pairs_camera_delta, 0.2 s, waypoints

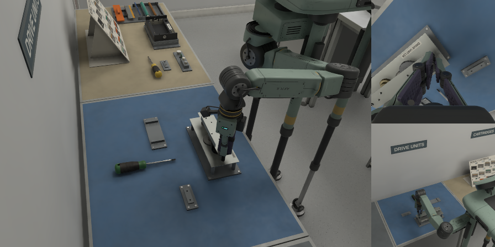R 121 80 999, -3 76 64, -37 59 -72, 7. Base. Camera 814, 2 -76 -66

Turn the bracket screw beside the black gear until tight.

position x=+1 y=-3 z=+0 rotation rx=+0.1 ry=+12.0 rz=+9.8 grip=+9 | base forward=+0 left=+0 turn_left=+0.0
